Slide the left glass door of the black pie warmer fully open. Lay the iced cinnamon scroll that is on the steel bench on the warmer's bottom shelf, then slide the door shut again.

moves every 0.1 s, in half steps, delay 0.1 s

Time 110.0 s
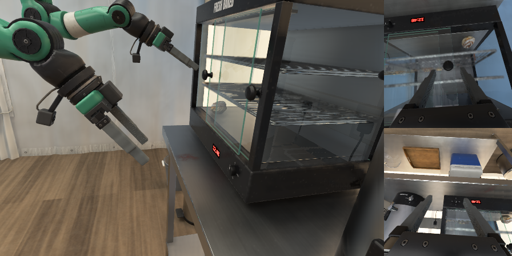C520 R476552349563577513479500598080e379490329 L499517433582553522474500597060e389490426

L562544520492500525500
L566540521492500525500
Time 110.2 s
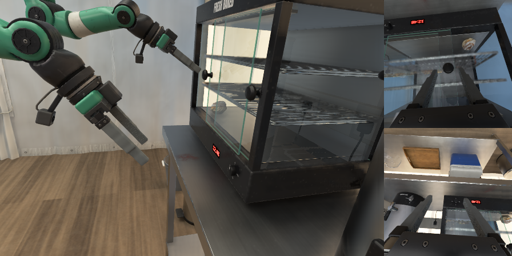C520 R476552349563577513479500598080e379490329 L503520434578559521474500597054e395488426

L550528515495500519500
L532516508495500512468
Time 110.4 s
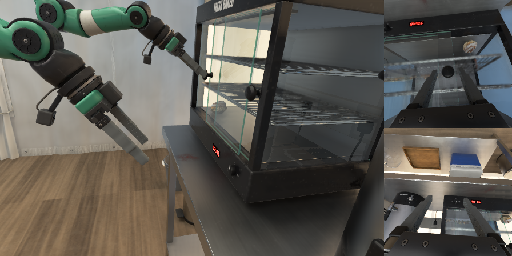C520 R476552349563577513479500598080e379490329 L508523435574564520474500597054e402485426

L515508504
L505504504
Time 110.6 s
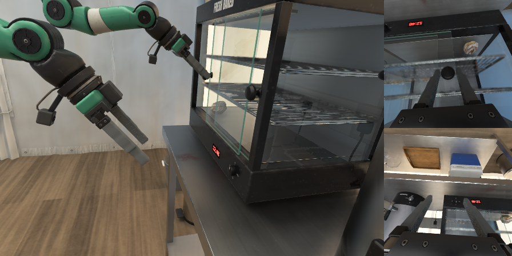C520 R476552349563577513479500598080e379490329 L510524436573566519474500597034e404484427

L502502504500500500500
L501502508
L493502533
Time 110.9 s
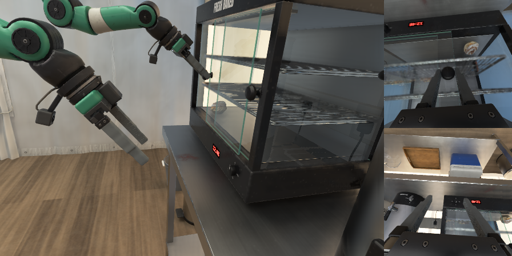C520 R476552349563577513479500598080e379490329 L510524436573566519474500597034e404484427

L484502567
L472502609
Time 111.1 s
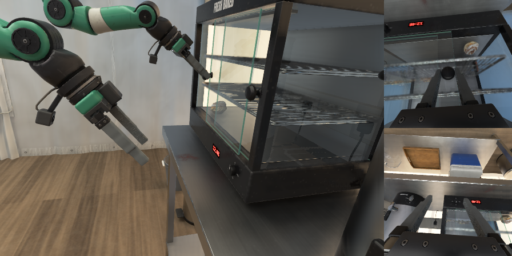C520 R476552349563577513479500598080e379490329 L509524437573566519474500597034e403484428

L465502640
L460502656
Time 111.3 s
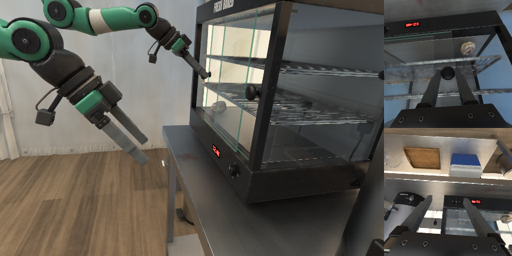C520 R476552349563577513479500598080e379490329 L507524444573566518475501597034e401485431

L458502665
L458502665
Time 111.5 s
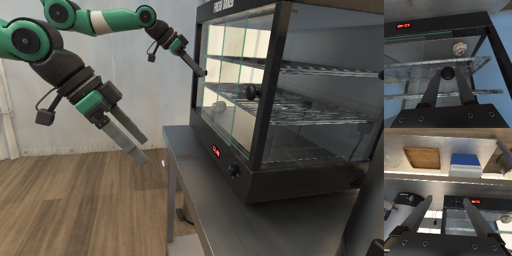C520 R476552349563577514479500598080e379490329 L504524455573566517476502597034e399486435

L460502656
L466502630
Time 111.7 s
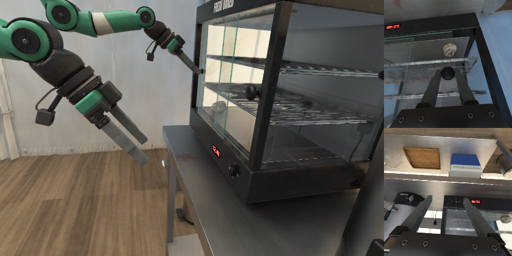C520 R476552349563577514479500598080e379490329 L501524467573566517475502597034e398486439

L476502599
L485502563
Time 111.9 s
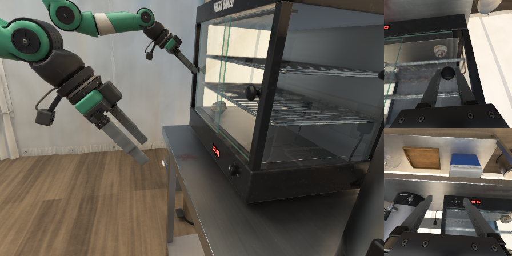C520 R476552349563577514479500598080e379490329 L499524476573566517475502597034e398485442

hold
hold
